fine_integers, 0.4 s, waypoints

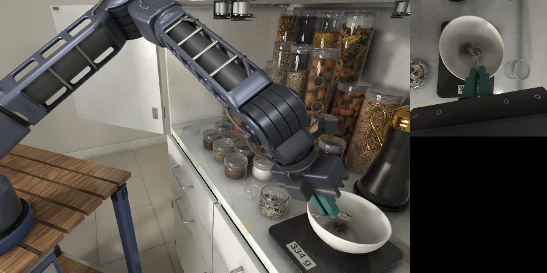R 904 115 119, 53 19 -83, 79 -46 40, 6. Camera 818 -293 453, -33 83 -46, 93 37 0
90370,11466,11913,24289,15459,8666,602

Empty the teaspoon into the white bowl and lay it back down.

90554,11668,11492,20425,17148,7959,0
